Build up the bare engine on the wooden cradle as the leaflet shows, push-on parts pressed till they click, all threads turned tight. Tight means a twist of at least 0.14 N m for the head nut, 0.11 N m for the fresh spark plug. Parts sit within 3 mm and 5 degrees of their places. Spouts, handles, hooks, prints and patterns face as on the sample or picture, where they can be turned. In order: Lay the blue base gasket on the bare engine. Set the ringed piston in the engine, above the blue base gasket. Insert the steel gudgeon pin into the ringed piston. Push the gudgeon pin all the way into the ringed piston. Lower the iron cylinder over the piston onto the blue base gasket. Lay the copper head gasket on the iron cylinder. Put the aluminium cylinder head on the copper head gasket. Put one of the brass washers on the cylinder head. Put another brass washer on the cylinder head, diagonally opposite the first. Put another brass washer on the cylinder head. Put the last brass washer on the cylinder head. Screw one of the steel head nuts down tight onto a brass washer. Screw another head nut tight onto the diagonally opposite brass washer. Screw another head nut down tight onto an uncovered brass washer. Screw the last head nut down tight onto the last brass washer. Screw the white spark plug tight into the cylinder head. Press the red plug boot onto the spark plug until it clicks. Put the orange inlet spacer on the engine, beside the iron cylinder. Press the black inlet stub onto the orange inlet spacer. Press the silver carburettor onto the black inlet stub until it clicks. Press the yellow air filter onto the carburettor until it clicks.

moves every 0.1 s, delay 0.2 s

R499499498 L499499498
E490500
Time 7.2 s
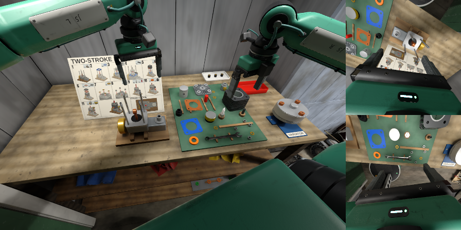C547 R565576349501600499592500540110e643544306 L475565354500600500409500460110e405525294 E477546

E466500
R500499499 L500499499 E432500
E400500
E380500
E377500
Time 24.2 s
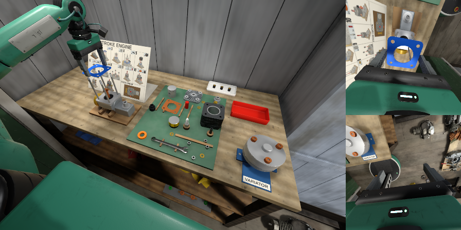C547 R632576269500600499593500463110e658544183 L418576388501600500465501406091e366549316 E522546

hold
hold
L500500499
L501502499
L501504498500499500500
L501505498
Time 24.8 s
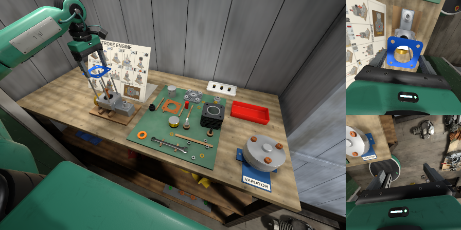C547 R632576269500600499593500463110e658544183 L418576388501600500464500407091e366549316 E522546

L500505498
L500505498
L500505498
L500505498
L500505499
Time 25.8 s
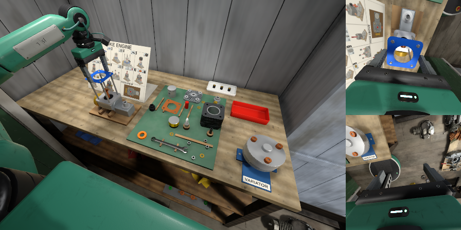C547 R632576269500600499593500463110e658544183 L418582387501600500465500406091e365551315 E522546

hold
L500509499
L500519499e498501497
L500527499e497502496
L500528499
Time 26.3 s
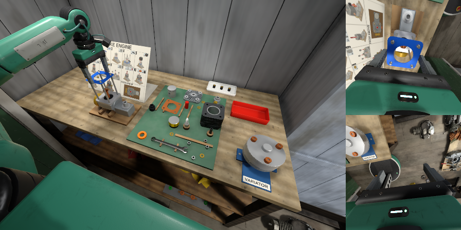C547 R632576269500600499593500463110e658544183 L418584388500600500465500406091e365551314 E522546

L500530499
L499529499
L499529499
L500527499
L500521499
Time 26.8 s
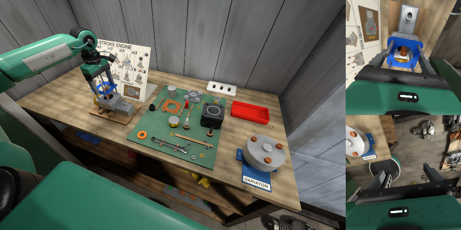C547 R632576269500600499593500463110e658544183 L418601388500600500465500406091e364554312 E522546

L500515499
L500511499
L500509499
L500505499
hold
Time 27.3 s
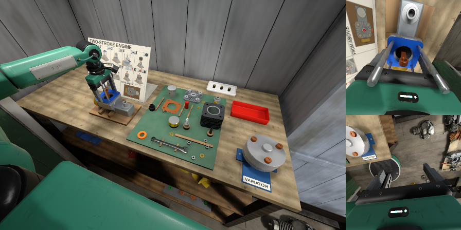C547 R632576269500600499593500463110e658544183 L418610388500600500465500406091e364555312 E522546

hold
L500499499
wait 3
L500499499500500500512
hold
hold
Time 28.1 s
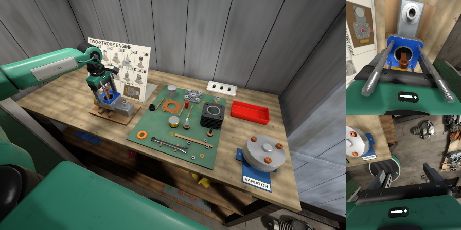C547 R632576269500600499593500463110e658544183 L418611388500600500465500406093e363555312 E522546

hold
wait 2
L500491499
L500482499
L500471499
L500463499
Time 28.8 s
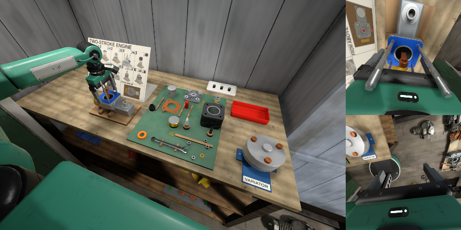C547 R632576269500600499593500463110e658544183 L418608388501600500465500406103e364555312 E522546

L501453500
L502446500
L504443501
L507443501
L512443503500498500500e515482516
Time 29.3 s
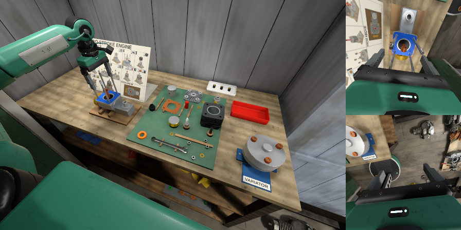C547 R632576269500600499593500463110e658544183 L419587388501600500465501406103e365552314 E522546

L517445505500495500500
L523448507500491500500
L530453509500488500500
L538461513500487500500e534475527
L545471515500486500492e537471525
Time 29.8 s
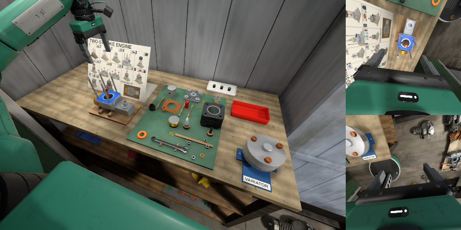C547 R632575269500600499593500463110e658544183 L429556391501600500476500403103e376541326 E522546

L550484517500486500500e538467521
L551496518500486500492e538468517
L551507518501486500500e538478518
L550516518501486500493e537493519
L548525517501486500500e537501520
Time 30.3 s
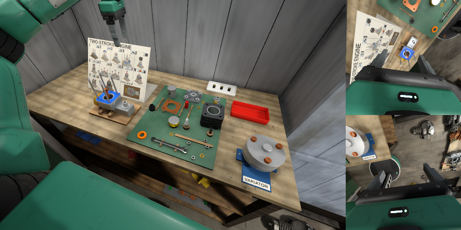C547 R632576269500600499593500463110e658544183 L454550401501600500501500400087e395526336 E522546

L545531516500486500493
L542534515500486500500
L539537514501486499492
L536541513501486499500
L533544511501486500497
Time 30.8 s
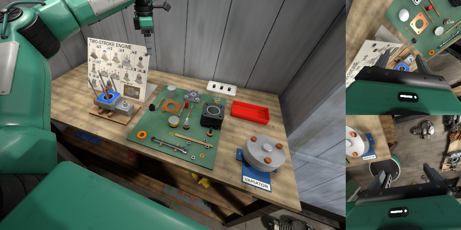C547 R632576269500600499593500463110e657544183 L478566410501600500527500404065e413529345 E522546

L531546510500486500500
L528548510500486500500
L523550509501486499500
L519552507501486499500e521520508
L514551505501487500500
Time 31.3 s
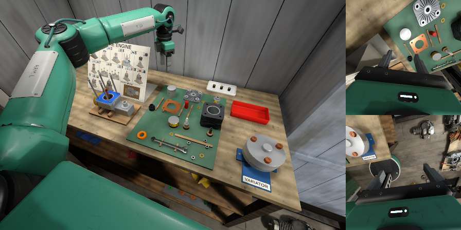C547 R632576269500600499593500463110e657544183 L494591416501600500550499414062e426539351 E522546

L511548503500488500500
L505538501500490500500
L501527500501493499500
L499513499501496499500
L499504499
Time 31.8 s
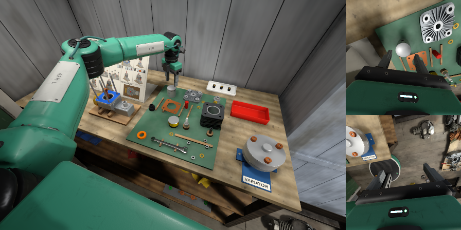C547 R632576269500600499593500463110e657544183 L499612418500600500566500425062e432547353 E522546

L500499499500500500500
hold
L499501499
L498510499
L498520499
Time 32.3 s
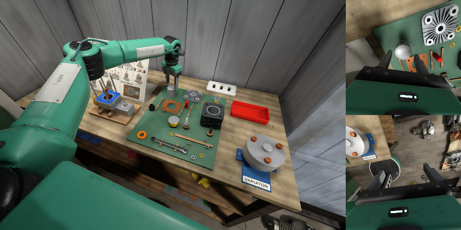C547 R632576269500600499593500463110e657544183 L499614418501600500567500426062e431549354 E522546

L499521500
L500516500
L499508499
L498502499500500500500
hold
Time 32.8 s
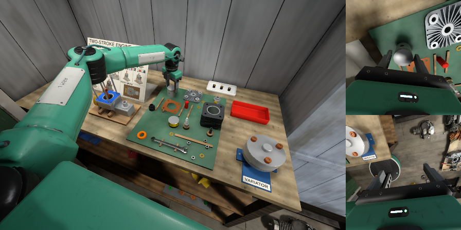C547 R632576269500600499593500463110e657544183 L499623418501600500567500426062e432553354 E522546

L499499500500500500494
hold
L499499499500500500494
L499499499
L499499499500500500494
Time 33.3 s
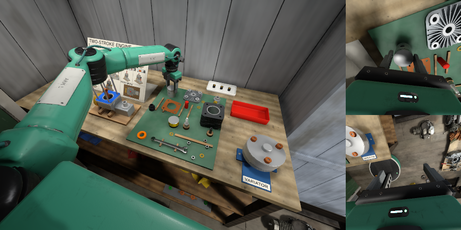C547 R632576269500600499593500463110e657544183 L499623418500600500567500426051e432553354 E522546

hold
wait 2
L499488499
L499476499500501500500
L498461499500506500500
L497453498500512500500
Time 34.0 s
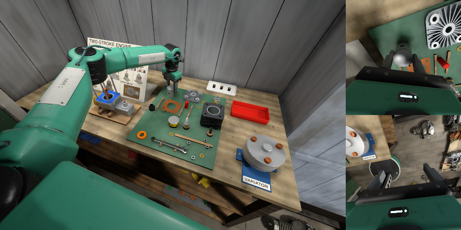C547 R632576269500600499593500463110e657544183 L499620418500600500567500426051e432551354 E522546

L496447497500515500500
L493446496500516500500
L490445496500516500500
L487445495500516500500
L483447493499516500500e492476494
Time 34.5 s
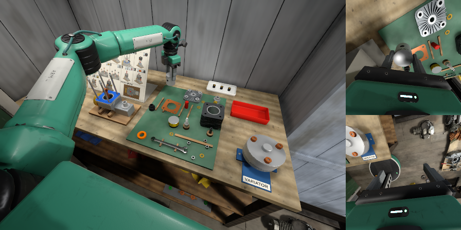C547 R632576269500600499593500463110e657544183 L497596417500600500549500413051e429540352 E522546

L480448492499516500500
L475451490500516500500
L470455488500516500500
L464459487500516500500
L460463485500517500500
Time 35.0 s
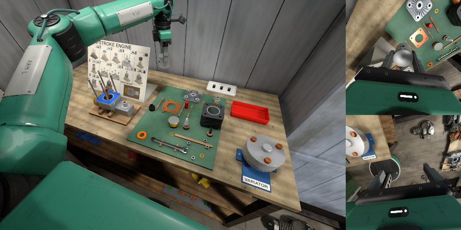C547 R632576269500600499593500463110e657544183 L487570413500600500521500402051e420529348 E522546

L456469484500517500500
L453476482499516500500
L451483481499516500500
L449489481499516500500
L448495481500516500500
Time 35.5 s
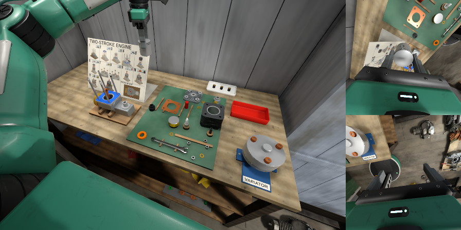C547 R632576269500600499593500463110e657544183 L465554405501600500491500400051e401527340 E522546

L448500480500516500500e461509478
L449506480500516500500e462511476
L449511480499516500500
L451516482499516500500
L453521483500516500500
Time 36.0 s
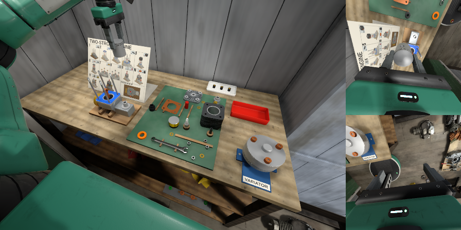C547 R632576269500600499593500463110e658544183 L442553396501600500465501406051e384531330 E522546

L459529484500516500500
L467537487500515500500
L481544492499510501500
L494547497
L500546499
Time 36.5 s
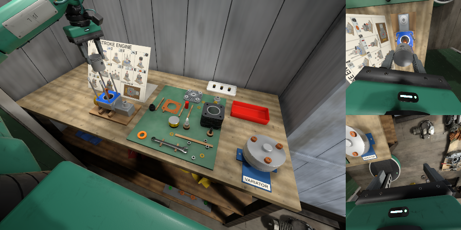C547 R632576269500600499593500463110e658544183 L419569388501600500439501421051e367544315 E522546

L501542499
L500533498
L500522498501500499500e497502496
L500511499
hold
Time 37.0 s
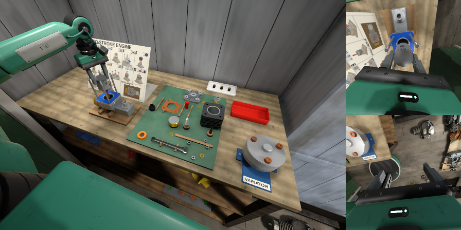C547 R632576269500600499593500463110e658544183 L418590387500600499438499422051e365549313 E522546

hold
hold
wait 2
L499500499500499500500
L499502499
L500504499
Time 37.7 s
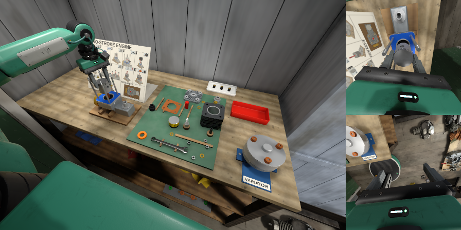C547 R632576269500600499593500463110e658544183 L418593387501600500438500422051e364549313 E522546

L500503499
L502501498
L503501498
L502503498
L499504499
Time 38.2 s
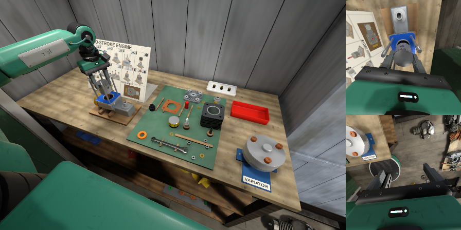C547 R632576269500600499593500463110e658544183 L419595387501600500438500421051e364549313 E522546

L499505499
L499504499
L499504499
L500504499
L500505499
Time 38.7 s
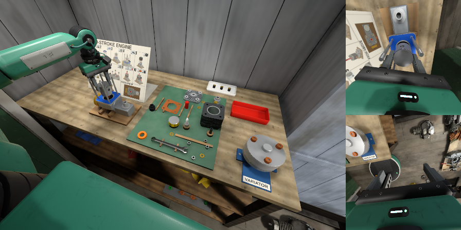C547 R632576269500600499593500463110e658544183 L418598387501600500438500421051e364550312 E522546

L500505499
L500504499
L500502499
hold
hold
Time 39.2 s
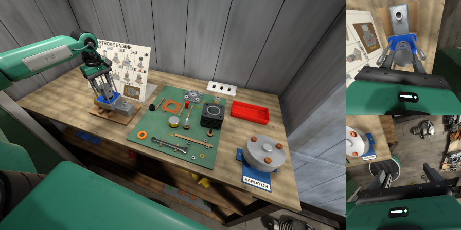C547 R632576269500600499593500463110e658544183 L418600387501600500438500421051e364551312 E522546

L500499499
hold
hold
hold
L500499499500500500511
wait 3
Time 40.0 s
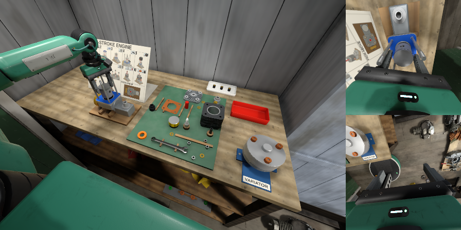C547 R632576269500600499593500463110e658544183 L418600387501600500438500421062e364551312 E522546

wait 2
L499492499
L499484499
L500473499
L501466499
L500460499
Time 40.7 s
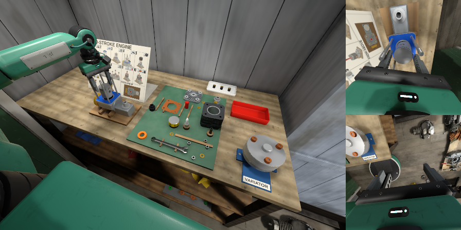C547 R632576269500600499593500463110e658544183 L418594387501600500438500421062e364550313 E522546

L503460498500499500500
L519468492499496498500
L537479485497492496500
L549491481496490494500e511490512
L553500480496489494500
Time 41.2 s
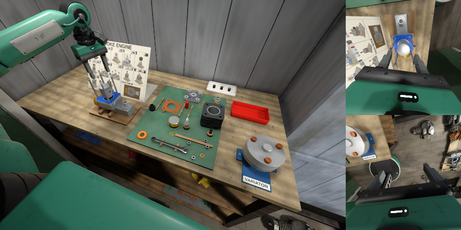C547 R632576269500600499593500463110e658544183 L426577385504600498443501418062e367546316 E522546

L553506480497489494500
L553509480497489494500
L553511480497489493500
L553511481497490493497e515497515
L553512481497490493500e517496516
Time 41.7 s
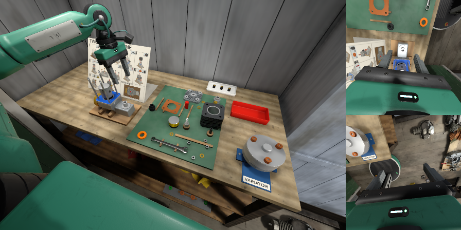C547 R632576269500600499593500463110e658544183 L453580375515599494460500408062e373544323 E522546

L553512481498489493493e516497515
L552514481498489493500e517501516
L552514481498489493492e520499517
L552515482499490492500
L552515482499490492493
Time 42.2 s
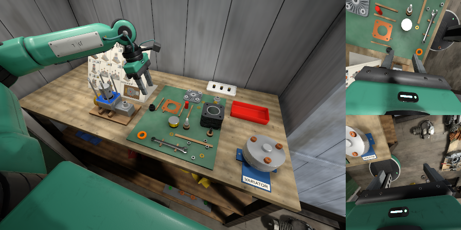C547 R632576269500600499593500463110e658544183 L481587366527596494478500402044e382542331 E522546

L551516482499489492500
L551516483500489493493
L551517483500489493500e530501519
L550518483500489492494e532501518
L549519483500490492500e535504518
